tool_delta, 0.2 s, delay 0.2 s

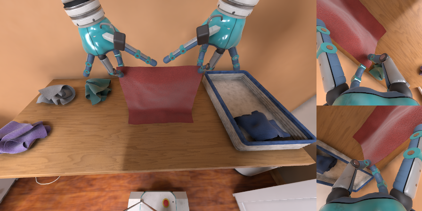R 116 163 283, -14 98 14, -2 -14 99, 0, tips 0 -3 121, 99 0 106, 0 7 121, -98 0 107. L -105 176 281, 18 97 13, 0 13 -99, 0, tips 0 4 121, 98 0 107, 0 -9 123, -99 0 106. Base. Head 0 48. Camera 354, 0 74 67, 100 0 0

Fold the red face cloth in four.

R497524526494501499500t500505497i500500500m500492495r500500500 L495476526505501500500t500494496i500500500m500511494r500500500 B500500500 E500500
